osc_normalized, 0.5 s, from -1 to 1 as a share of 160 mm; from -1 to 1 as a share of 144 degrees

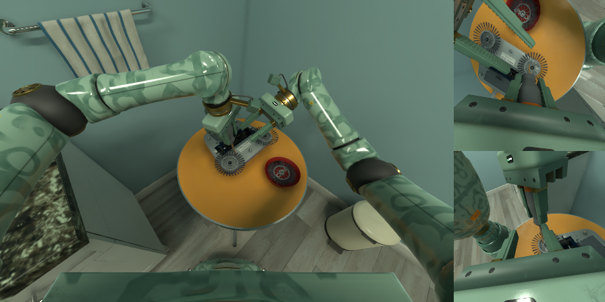R 487 -66 1003, -40 76 -51, 88 47 0, 48. L 481 -10 990, 12 -22 -97, -84 49 -22, 32. Base. Head 0 52. Camera 154 0 1334, 61 0 -79, 0 -100 0

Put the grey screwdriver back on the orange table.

[0.000, 0.000, 0.000, 0.000, 0.000, 0.000, 0.12, -0.059, 0.007, 0.034, 0.021, -0.104, -0.327, 1.00, 0.000, 0.000, 0.000, 0.000, 0.000]
